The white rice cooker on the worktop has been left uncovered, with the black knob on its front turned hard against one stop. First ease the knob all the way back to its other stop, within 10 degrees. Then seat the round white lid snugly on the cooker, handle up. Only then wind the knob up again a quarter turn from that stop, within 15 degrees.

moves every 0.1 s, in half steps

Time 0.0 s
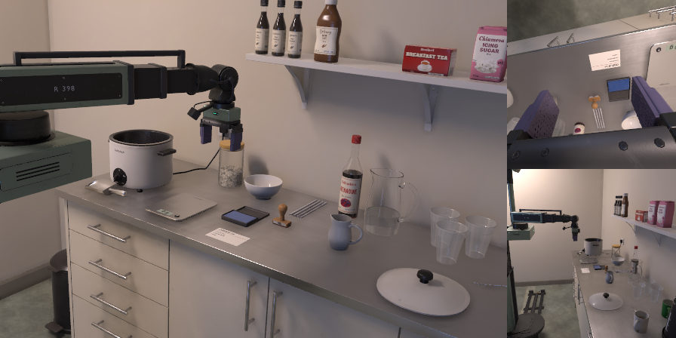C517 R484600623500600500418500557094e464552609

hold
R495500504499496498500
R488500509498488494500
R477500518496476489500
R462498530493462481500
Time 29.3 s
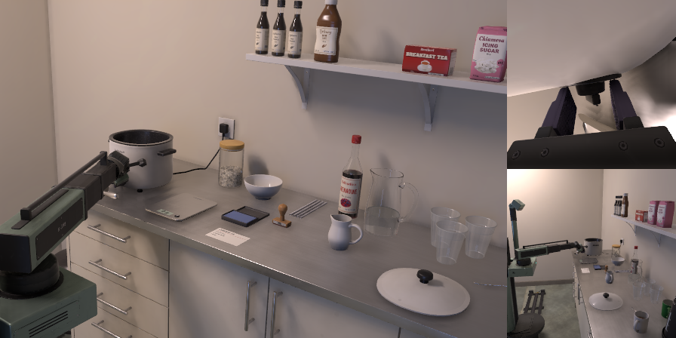C517 R378671743475558578557573463045e388642681

hold
R500500500500500500482
hold
hold
hold
hold
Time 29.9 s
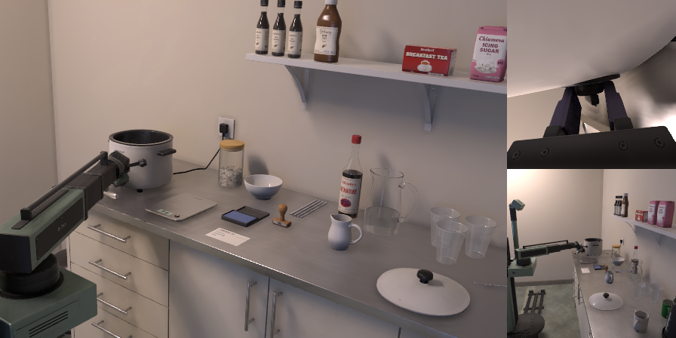C517 R378671743475558577557573463032e388642681

hold
R498500501501502497500
R498500501502504493500
R499502503503510486500
R501502502505514474500
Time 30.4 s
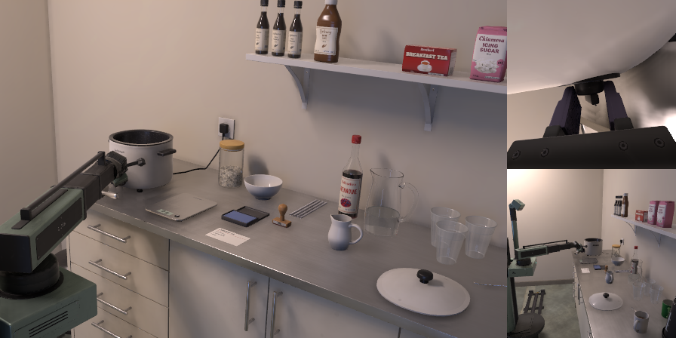C517 R378671743480559578559571462032e385642680

R501502502503516464500
R501504502501516459500
R501504502496512457500
R501504502491508456505
R502504499487504456500
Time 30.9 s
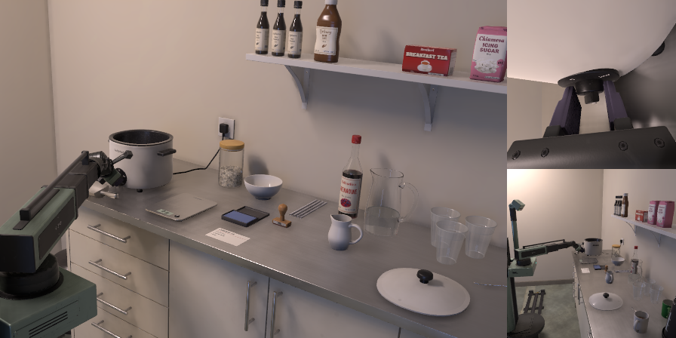C517 R379671744518559579576543451032e371643680

R502504499482502455500
R502504499479502457500
R504504499477500457500
R504504499473500459500
R504502499470500462500
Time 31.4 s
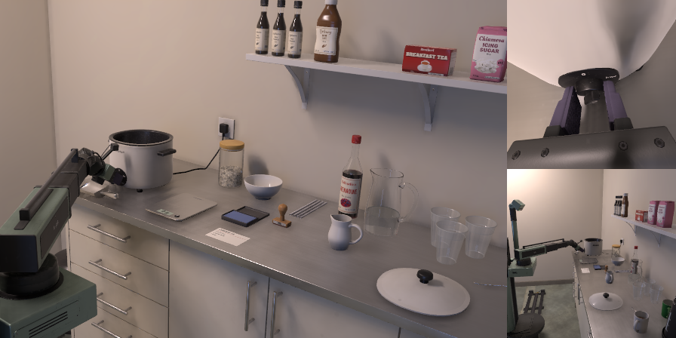C517 R380672743542559569584503446032e361643686

R504502499469500465500
R504502499470502467500
R504502499472502472500
R504502499479502480500
R504502499487502490500
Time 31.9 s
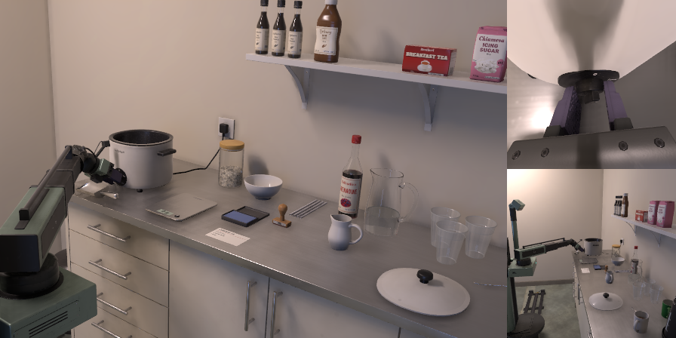C517 R380671743561559553579464450032e354642693

R502502499494502496500
hold
hold
R500500500500500500500
hold
hold
hold
R500500500500500500515
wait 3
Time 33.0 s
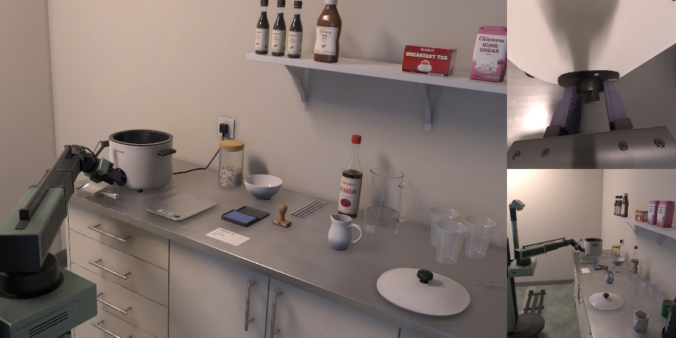C517 R380671743563559550577460451036e353642694

hold
hold
R500500500501500502500
R500498500508500503500
R497492499517496506500
